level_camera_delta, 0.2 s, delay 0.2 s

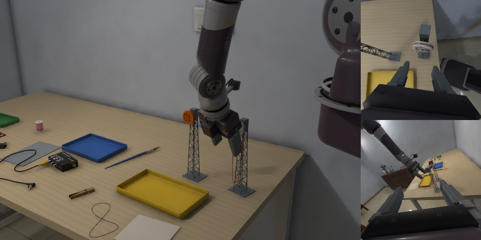R 454 301 857, -97 11 21, 23 22 95, 94. L 117 411 918, 27 87 40, 67 13 -73, 58. Base. Camera 579, 0 35 94, 100 0 0

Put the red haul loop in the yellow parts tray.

R500500500500500500500 L516517516500501500500 B500500500
